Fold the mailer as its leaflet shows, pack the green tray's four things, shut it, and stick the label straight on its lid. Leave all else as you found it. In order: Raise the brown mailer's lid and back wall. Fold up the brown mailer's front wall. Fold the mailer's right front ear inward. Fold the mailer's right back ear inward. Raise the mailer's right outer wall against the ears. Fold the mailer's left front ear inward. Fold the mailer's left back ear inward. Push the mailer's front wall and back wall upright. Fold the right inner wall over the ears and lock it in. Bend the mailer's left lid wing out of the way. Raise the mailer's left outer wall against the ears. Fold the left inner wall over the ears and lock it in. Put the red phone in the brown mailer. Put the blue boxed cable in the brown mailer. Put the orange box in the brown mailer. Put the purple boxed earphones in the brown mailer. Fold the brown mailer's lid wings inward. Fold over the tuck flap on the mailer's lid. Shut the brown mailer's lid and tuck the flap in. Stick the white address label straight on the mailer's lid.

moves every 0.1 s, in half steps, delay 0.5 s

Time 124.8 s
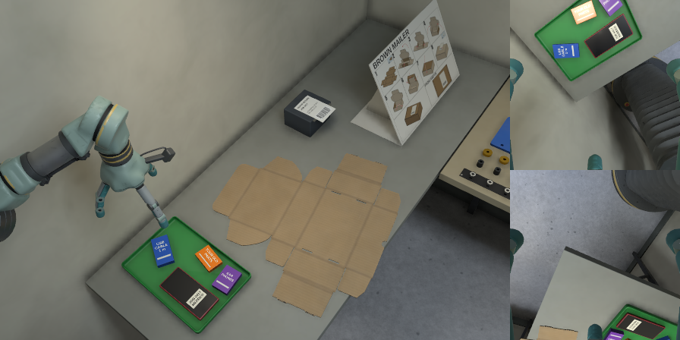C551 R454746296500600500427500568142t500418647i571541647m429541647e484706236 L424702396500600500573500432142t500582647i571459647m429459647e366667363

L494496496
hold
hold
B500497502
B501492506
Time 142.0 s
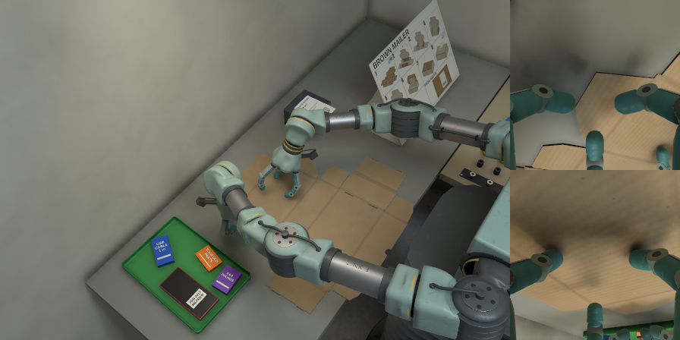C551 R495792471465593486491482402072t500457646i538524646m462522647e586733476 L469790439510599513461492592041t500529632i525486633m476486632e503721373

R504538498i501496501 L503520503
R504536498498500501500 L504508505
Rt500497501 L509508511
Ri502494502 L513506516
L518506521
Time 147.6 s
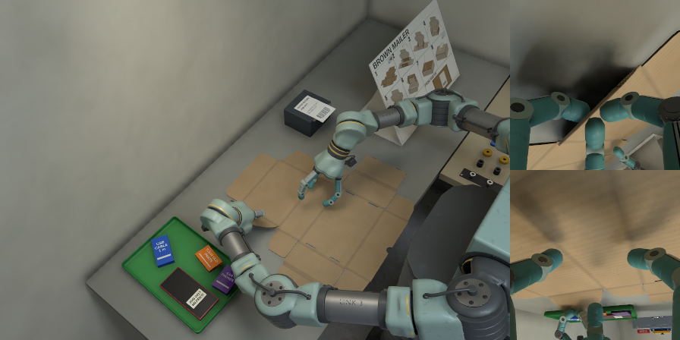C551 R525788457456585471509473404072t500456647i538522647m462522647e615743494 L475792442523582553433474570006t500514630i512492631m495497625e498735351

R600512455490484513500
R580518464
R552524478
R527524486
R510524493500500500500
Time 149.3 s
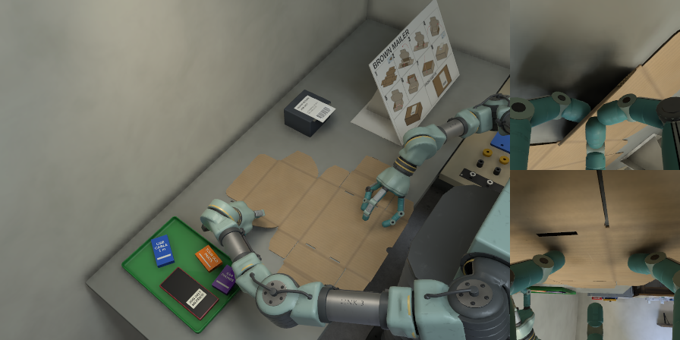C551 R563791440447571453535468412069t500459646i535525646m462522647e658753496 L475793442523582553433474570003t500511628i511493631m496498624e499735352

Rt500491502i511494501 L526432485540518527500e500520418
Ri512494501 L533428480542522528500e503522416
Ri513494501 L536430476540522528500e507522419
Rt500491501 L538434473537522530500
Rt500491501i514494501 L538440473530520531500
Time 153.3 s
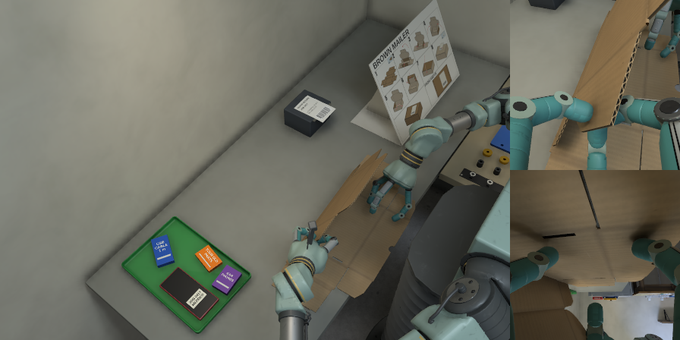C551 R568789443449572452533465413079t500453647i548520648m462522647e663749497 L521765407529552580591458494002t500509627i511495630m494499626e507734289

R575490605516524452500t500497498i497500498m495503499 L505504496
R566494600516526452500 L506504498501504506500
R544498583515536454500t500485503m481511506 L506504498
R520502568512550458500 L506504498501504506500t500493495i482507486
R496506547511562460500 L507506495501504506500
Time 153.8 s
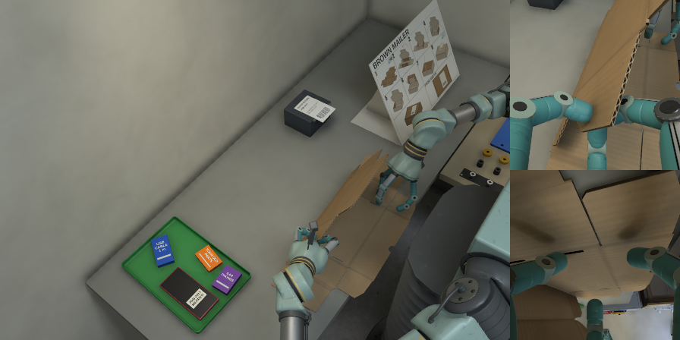C551 R575788452457580459522466409053t500465644i534518645m473515643e666744499 L521766407529552580591460493002t500509627i511495630m494499626e507734289

R478510535510570463500 L508508494503504507500
R468510527511572465500 L510510493504504509500
R466512521511570465500 L510510493506504508500
R471518514509554475500 L510510493506504508500
R483528507 L510512493506504508500
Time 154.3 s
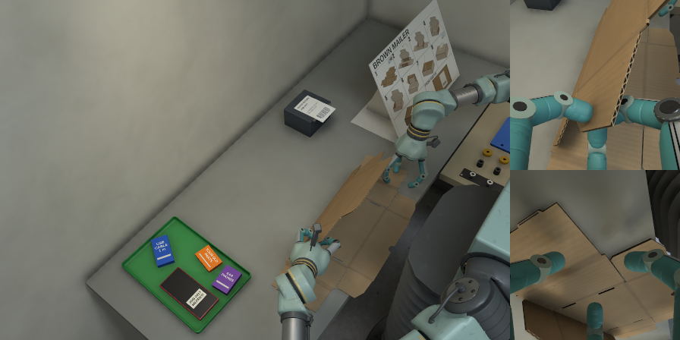C551 R586788470477594476489472404065t500459644i535520644m465520643e668734503 L522766406529553580593464491002t500509627i511495630m494499626e507734288

R494536502 L509512492506504508500
R500538500501504497500 L511514491507506510500
R502528499 L517520488509508516500
R501524497t500498501 L522528484514512522500
Rt500497502 L525536483518512527500
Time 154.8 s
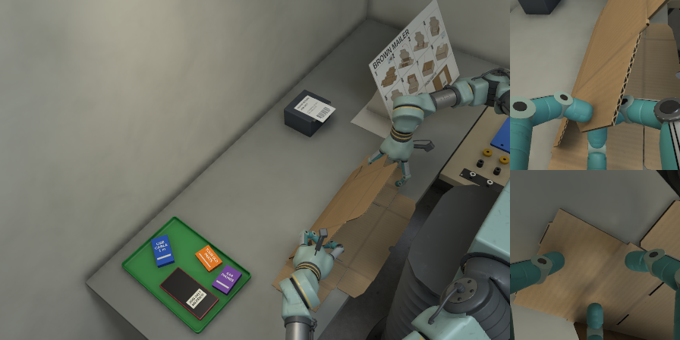C551 R580791476491599489444486419066t500459644i536520644m464521643e653736504 L524768405528551581594469487002t500509627i511495630m494499626e508734287

Rt500496503 L527542482520510531500
L525546483520508531500
Rt500495504 L523546484520504531500
L519538488517502525500
Rt500494504 L512526493512500517500t500493495i481509485
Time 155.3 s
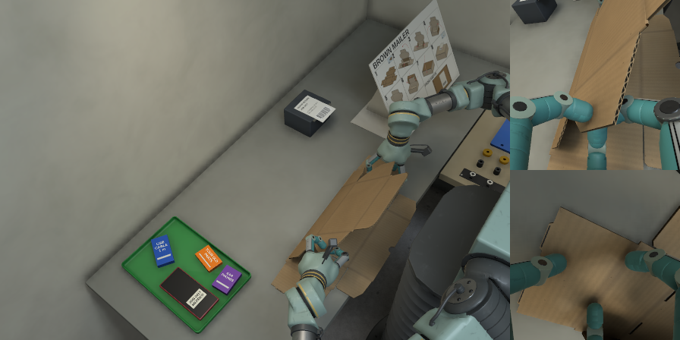C551 R580794476494600493440490421064t500461641i536520644m464521643e650738503 L527771402527548583596480480002t500509627i511495630m494499626e510734284

L507516497
Rt500493504
hold
Rt500492504
hold
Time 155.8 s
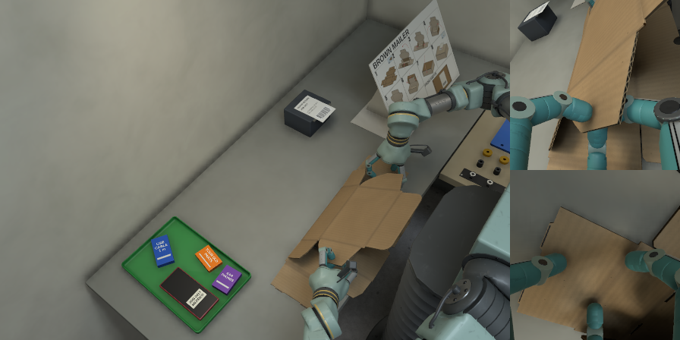C551 R580794476494600493440491421064t500461642i536520644m464520643e650738503 L531779399522541589597503475003t500509627i511495630m494499627e515737279

Rt500491504
hold
Rt500491503
Rt500490503 L497494503494500492500e492490506
Rm500501500 L483472512485496474500
L470450521474490454500
L459436531467484442500
L451434538462478440500
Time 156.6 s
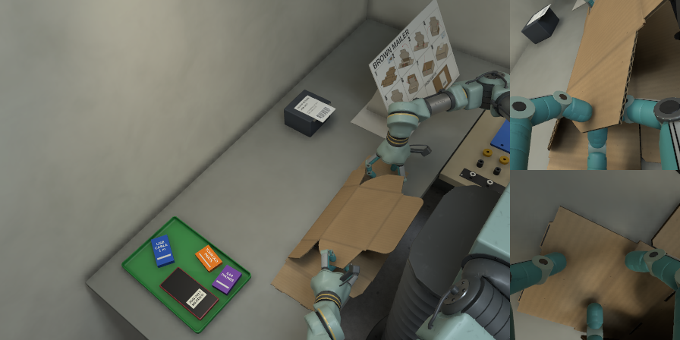C551 R580794476494600494439491421065t500461643i536520644m464520643e649737503 L531780399520539590597506475003t500509628i511495630m494499627e516739279

L444438543459476439500
L439444545457476440500
L436450549458478437500e454488576
Rt500491502 L432458550459480435500
L431466553459480435500
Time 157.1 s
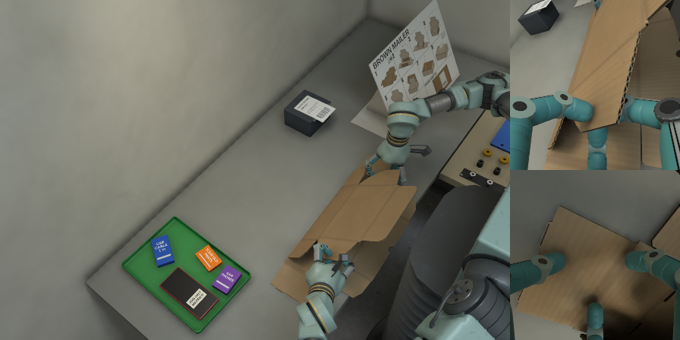C551 R580794476494600494440491421065t500460643i536520644m465521643e649737503 L528774401525543587597486480002t500509628i511496630m494499627e513736281

L429472554459480435500
L430480556461480434500
L428488556467480432500
L429496554474478428500
L438502548483478435500t500494496i483508485m509503492
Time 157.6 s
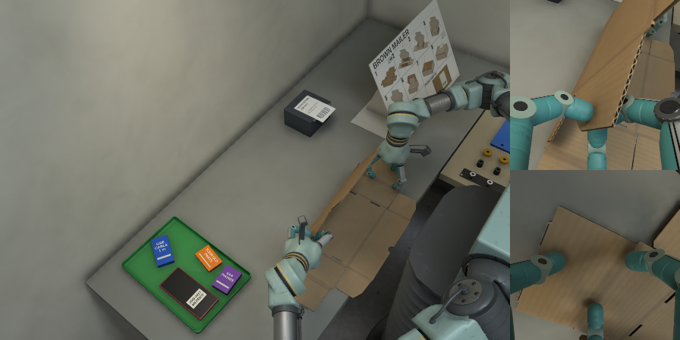C551 R580794476494600494440492421065t500460643i536520644m464521643e649737503 L517764409533554578584445503002t500509627i511496630m494499627e504734294

Rt500492504 L458502533490484456500t500499499i489504492m504500497
L474496511497490477500t500507503i501498499m494494503
L478484483t500519505i514491502m482487506
R506512498 L468470459t500520504i517490502m481487505
R510488493 L457460440m485491504
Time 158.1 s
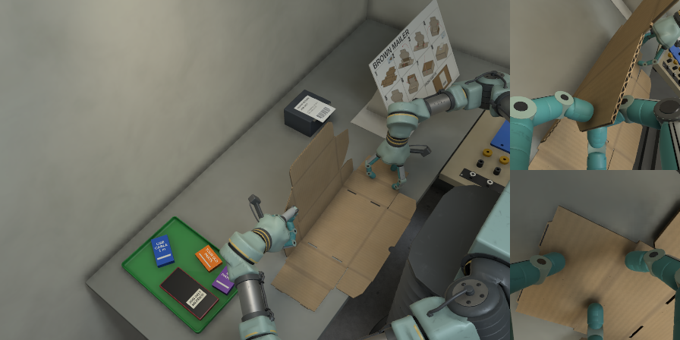C551 R580794476494600493440491421065t500460642i536520644m464521643e649737503 L503761420548553570549418529002t500509628i511496631m494499627e498734313

R517466488494488507500t500501498i495497492m506496492 L455458441t500505501i506496501m494496501
R530450483496466510500t500509491i490494489m510494489 L469468457i501499500m498499500
R539440479499442513500t500513488i491495490 Lt500499500
R547444473503424516500t500510491i497498495m503498495
R550450470504418516500t500504496i502501500m498501500
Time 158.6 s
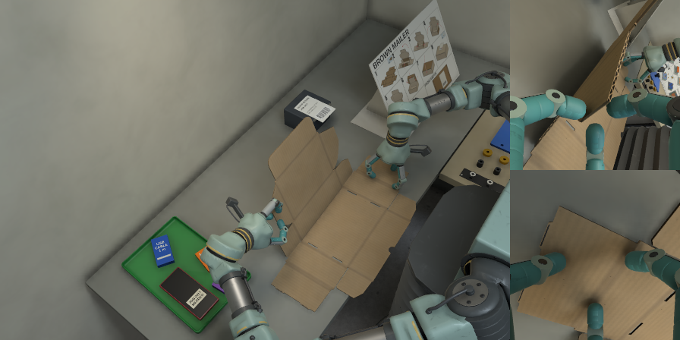C551 R580794476494600493440491421065t500460643i536520644m464521643e649737503 L496759421553546572530411535030t500524632i519489632m481489632e498735317

R552456469504416516500t500500503i496498498m504497498
R547462472504426514500t500492505i498499500m501499500e543464504 L502500499
R533474480504450509500t500499500m502499500e528470504
R517486488502474504500t500505495i493496497m506496497e510484502
Rt500503496i500501500m500500501
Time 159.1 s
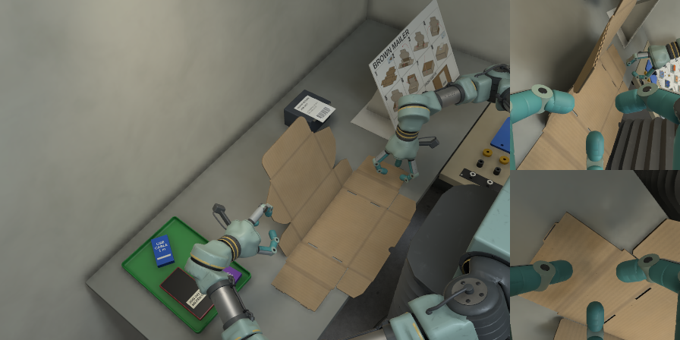C551 R585786473491599490461487409044t500470634i526515633m474515633e656732505 L490754413553546572530411535042t500529633i525485632m475485632e497731312

R502498499t500502498i501501500m499501500
hold
hold
hold
hold
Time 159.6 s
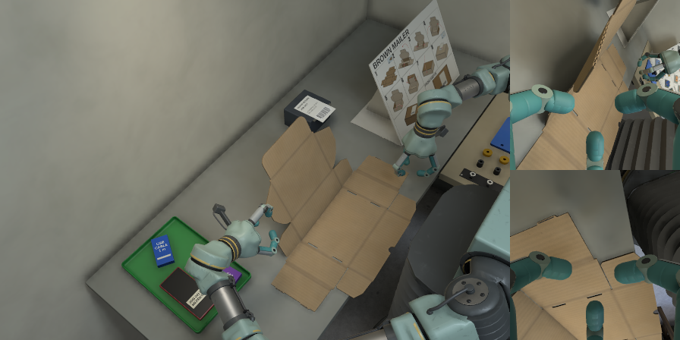C551 R592780468487598488505489401041t500469634i524514632m476514632e663726505 L490754413553546572530411535042t500529633i525485632m475485632e497731312

L501498497
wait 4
B493497502
B480492505
B465486508
B457483510
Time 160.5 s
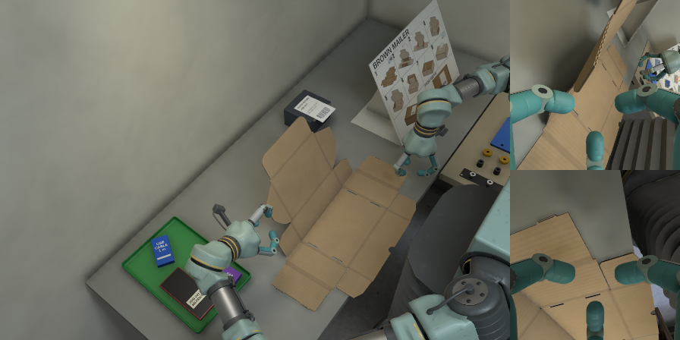C551 R592780468488598488506489401041t500471632i524515632m475515632e663726506 L490754413553546572530411535042t500529633i525485632m475485632e497731312

B457483510
B465487508
B481493505
hold
hold
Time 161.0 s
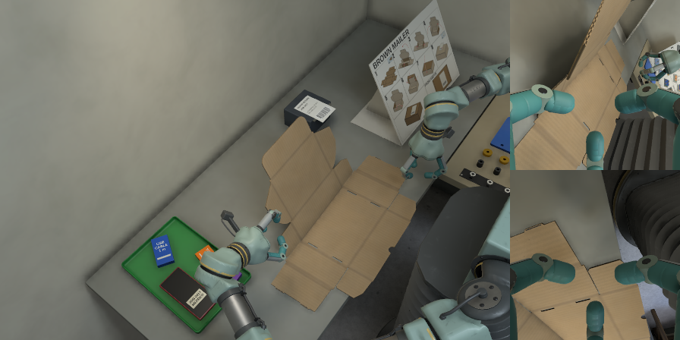C551 R599780465488599488508489401041t500471632i524515632m475515632e669726504 L497755408552546572529411535042t500529633i525485632m475485632e506731308

hold
hold
hold
hold
hold
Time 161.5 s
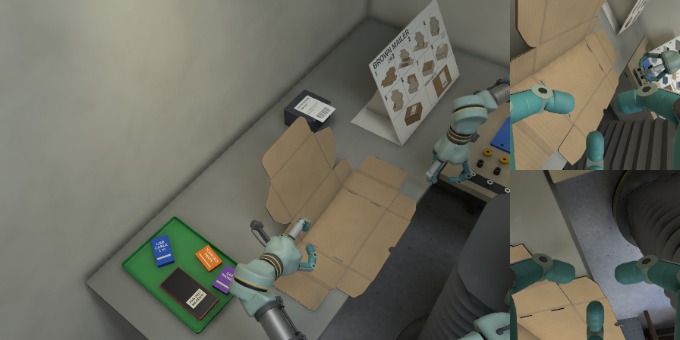C551 R611780461488598488510489401041t500471632i524515632m475515632e680726500 L511754402550546574529411536042t500529633i525485632m475485632e522731301

hold
hold
hold
hold
hold
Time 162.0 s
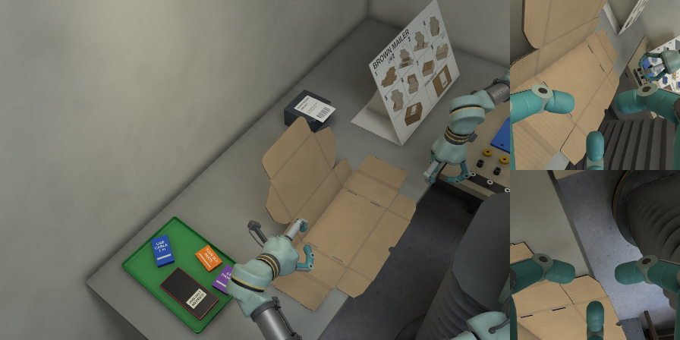C551 R611780461488598488510489401041t500471632i524515632m475515632e680726501 L510754402550546573529411536042t500529633i525485632m475485632e521731301

hold
R482500484508472503500 L503508497484472494500t500504502i505497504m495497504
R463504468517444508500 L502518495470444487500t500508507i512493513m488493513e509468444
R449504457522424510500 L504524490462424481500t500522514i519489514m481489514e511446428
R448504455524422511500 L503522488462420481500t500525511i518490508m482490508e507438440
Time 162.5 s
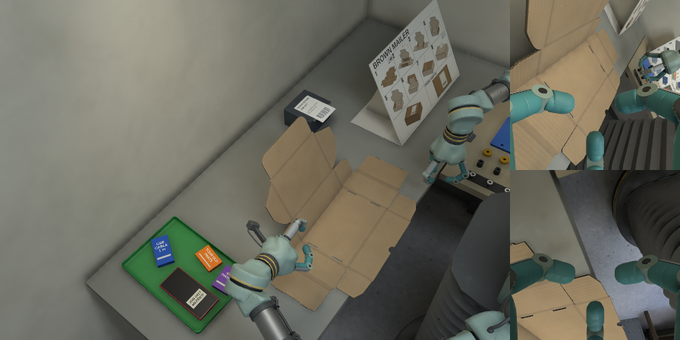C551 R610780461488599488510489401041t500471632i524515632m475515632e680726501 L510754402550546573529411536042t500529633i525485632m475485632e521731301

R452504458522426510500 L506522489462424481500t500529506i523487503m477487503e504444459
R452504459522428510500 L506522493464426481500t500526501i524486500m476486500
R453504461520428511500 L507520495464426481500t500525500i523487500m477487500
R452504458522426510500 L505520496462424481500e488464518
R450504454522424510500 L505522496460420482500t500509500m493496500e483468536
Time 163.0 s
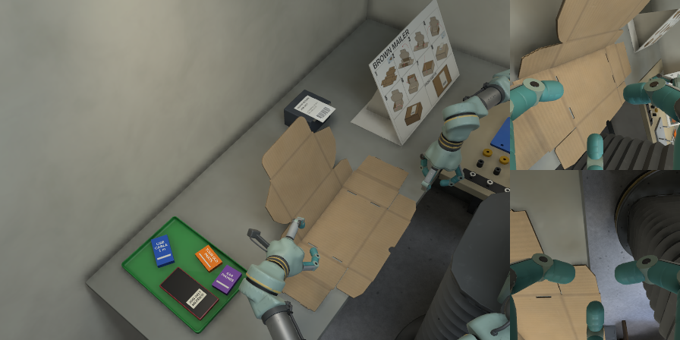C551 R605781457487599492537497407041t500471632i524515632m475515632e672726501 L509758401532555577511417554075t500544644i540477645m460477645e522727294

R448504448524418511500 L504524498457414481500t500504499e476472556
R445506441525414513500 L504528500455408480500t500501499e471476580
R441508434526412511500 L508530503455406480500t500499500e469476600
R440508425524424505500 L510532504457410481500t500499500
R441508417521438498500 L513534505460418482500
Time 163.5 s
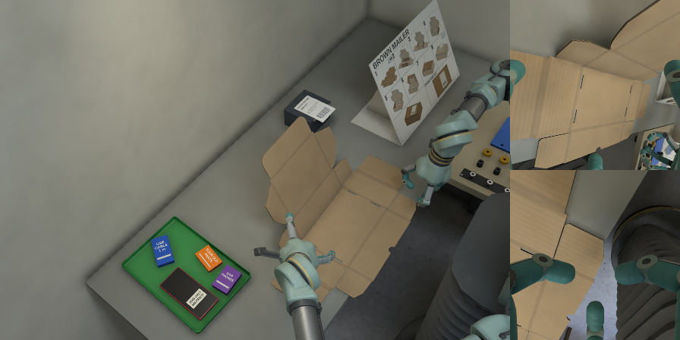C551 R595782449483598499577513438041t500471632i524515632m475515632e656725500 L509763400503572569469435569142t500581647i570460646m430460646e522718289

R441506408519450494500 L516536506463424483500
R441506401519454490500 L519538509463428483500
R441506397519456490500 L522540510463430483500
R442506394519456490500 L523536512466436486500
R444506393519456490500 L517524508476456490500
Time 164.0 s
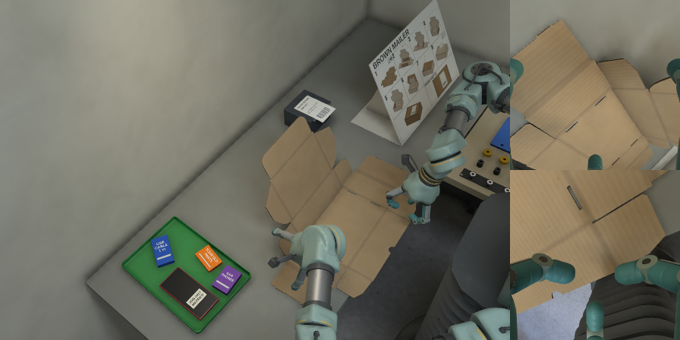C551 R583784437476597504597524491041t500471632i524515632m475515632e636722495 L510771399481590539424462552142t500582647i571459646m429459647e517713304

R450506402518460490500
R466504430513472495500 L506502499
R484500461506484498500
hold
hold
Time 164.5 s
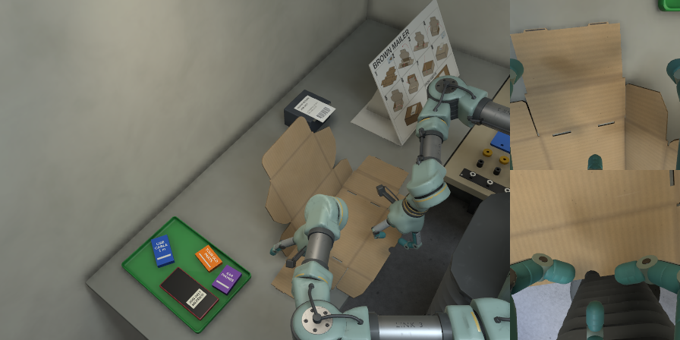C551 R571786417480598510595517525041t500471632i524515632m475515632e609719478 L513779400481598505403481516142t500582647i571459646m429459647e515712326

hold
hold
R502498499
R502502499502500504500 L502504499
R499518498506500508500 L501522502
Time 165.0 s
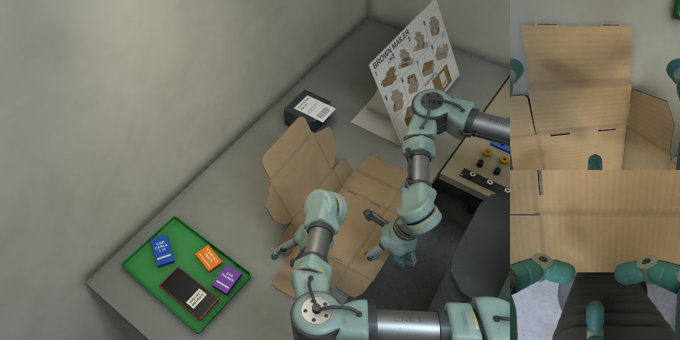C551 R565786406482597514591511541041t500471632i524515632m475515632e596716464 L514780400483598501402483511142t500582647i571459646m429459647e515712331

R497534497511502515500 L502542504
R494546496515502520500e480510467 L501556506
R492548497516502522500e475498463 L500558504500502500500
R494546501e480494467 L502552504
R497540503e485492476 L503544501
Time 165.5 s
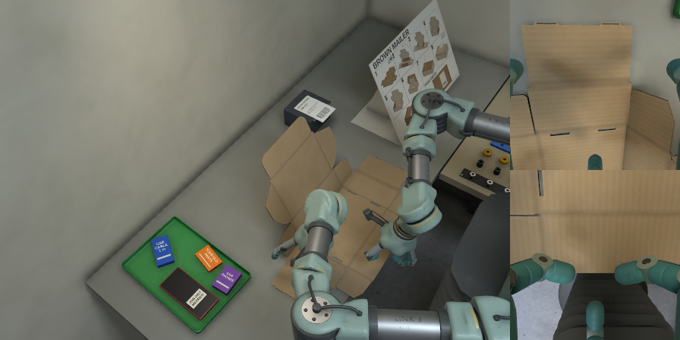C551 R565787406481597514590512541041t500471632i524515632m475515632e596716464 L514781400483598501402483511142t500582647i571459646m429459647e515712330

R499528503e493498490 L503540501
R500514504 L503534501
R496504506 L504530498
R489500511
R484498513 Li498499501
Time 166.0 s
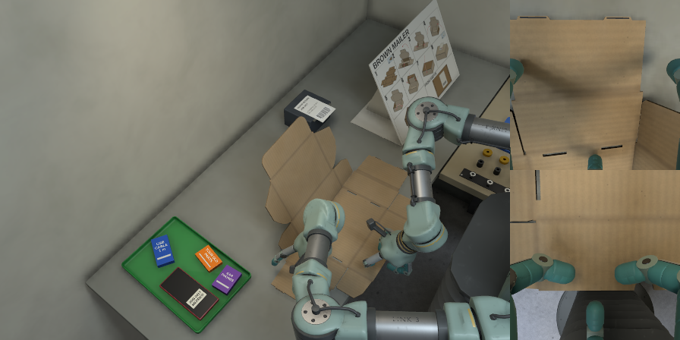C551 R563796406471593522589518542041t500471632i524515632m475515632e592717458 L513791401483599501402483512142t500582647i571459646m429459647e516719332

R483498512 Lm502501501
Li497499502
R494494507501500502500 Li496499502m503502501
R496484506504500505500m502498500
R496474506506500508500 Li495499502
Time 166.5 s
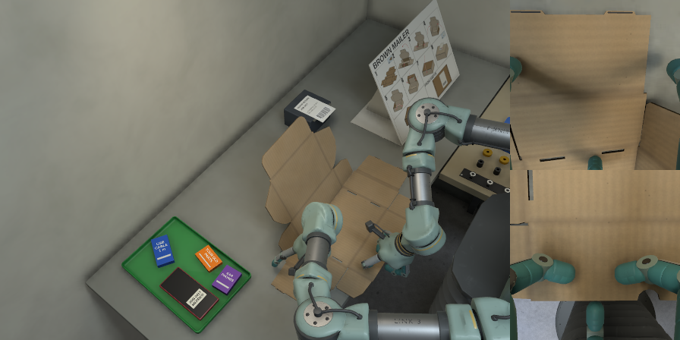C551 R562798407470593522589519542041t500471632i524515632m475515632e592716457 L513793402485599502402485512142t500582647i573460646m427458646e516721332

R495466504508500509500
R495462504507500510500m505497499
R493462505m507496498 Li494499501m504502502
R491462508
R486462513m509495497 L504526494i494499501
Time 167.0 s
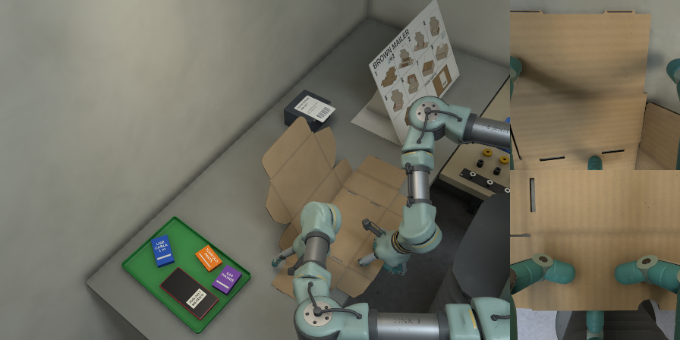C551 R560797408469592523589519542044t500471632i524515632m472516633e592716458 L513793402486599502402486512142t500582647i573459646m428458646e516721332

R483462516m510494496 Li493499502m505502503
R479462518 Lm506502503
R474464520m511493495
R471466523 Li492499503
R470472526m509495496 Lm507503503
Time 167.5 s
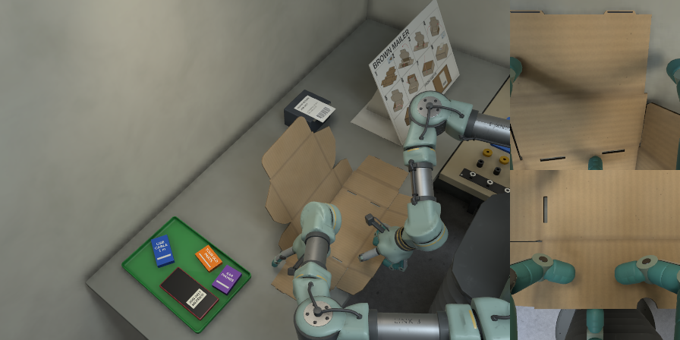C551 R559791409465590526588522543045t500471632i524515632m470517635e591710457 L513793402486599502402486512142t500582647i573459646m427459645e516721332

R471486534499502498500m507496497
R474496541m505497498 Li491499503
R479500552498502496500m504498499 Lm508503503
R483498562496500495500m503499500 Li490499503
R485498572494500492500m502500500
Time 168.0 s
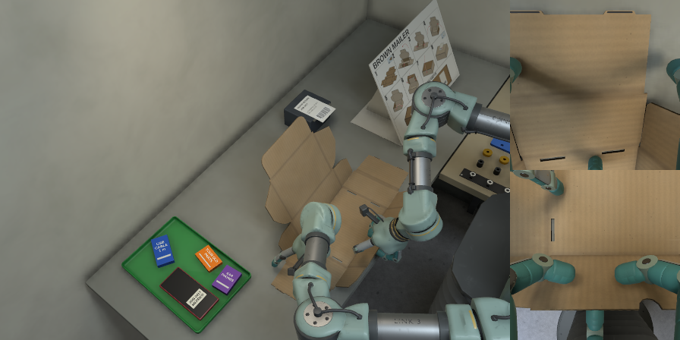C551 R555785412465590526588522543040t500471632i524515632m476514632e592705459 L513793402486599502402486512142t500582647i573459646m427458646e516721332

R488500570492500492500m502501500 Lm509503503
R492500553m503501500 Li489499503
R496500532497500497500m503501500 Lm510503504
Rm504501500
Rm504502500 Li488499503
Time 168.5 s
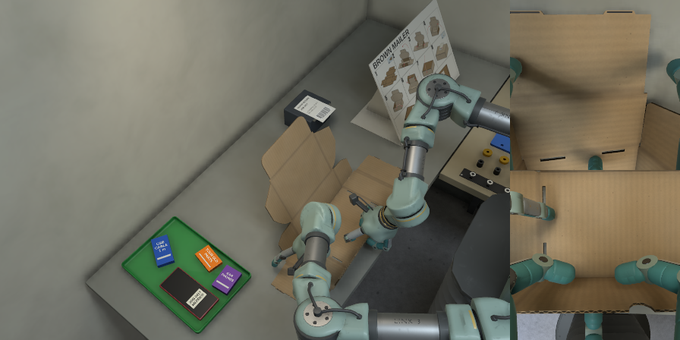C551 R551784420467591525588521542039t500471632i524515632m477511631e596704464 L513793402486599502402486512142t500582647i573459646m427459646e516721332

Lm511503504
hold
R498504520498500496500 Li487499504
R496512541495500493500m503501499 Lm512504504
R492520558491500489500
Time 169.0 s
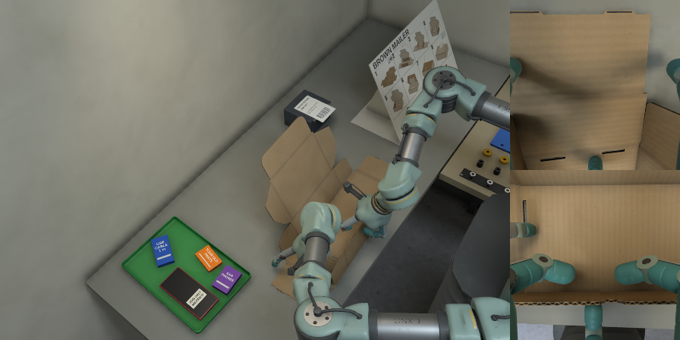C551 R550784428470593522589519541040t500471632i524515632m475513632e601704471 L513793402486599502402486512142t500582647i573459646m427459646e516721332

R492526562490500487500 Lm513504505
R492528553491500489500m503501500 Li486499504
R494528542493500490500 Lm513504505
R496524528494500492500 L504526494497498508500i485499504m514504505
R496518521m502502501
Li485499504
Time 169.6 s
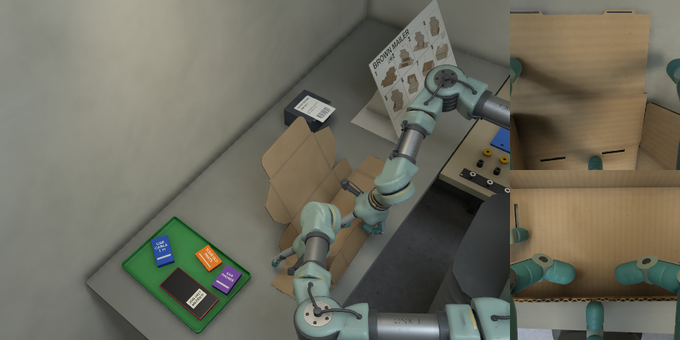C551 R549785432473594520590517541041t500471632i524515632m475514632e603706474 L513793402486599502402486512142t500582647i573459646m427459646e516721332

Rm503504503 Li485499504m515504505
R504500509504500505500m504504504 Li485499504m516504505
R515482500508500509500
R533466490513500516500m504505504 Li484499504m517504505
R552456478515500520500m504504503
